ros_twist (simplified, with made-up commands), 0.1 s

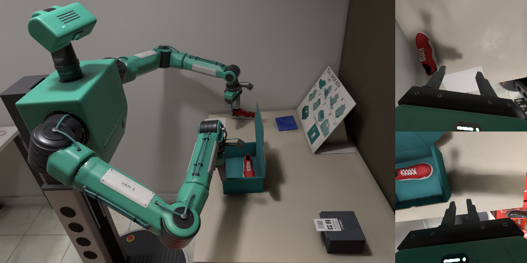R 511 5 157, 13 0 -99, 4 -100 0, 25. L 560 549 133, 1 7 -100, -47 -88 -6, 72. Base. Camera 583 -860 940, -14 82 -55, 99 9 -12

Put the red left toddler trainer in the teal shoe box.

right_twist: {linear: {x: 0.000, y: 0.000, z: 0.000}, angular: {x: 0.00, y: 0.00, z: 0.00}}
right_gripper: {position: 0.025}
left_twist: {linear: {x: 0.032, y: 0.178, z: -0.026}, angular: {x: 0.17, y: -0.15, z: 0.69}}
left_gripper: {position: 0.072}
cmd_vel: {linear: {x: 0.000, y: 0.000}, angular: {z: 0.00}}
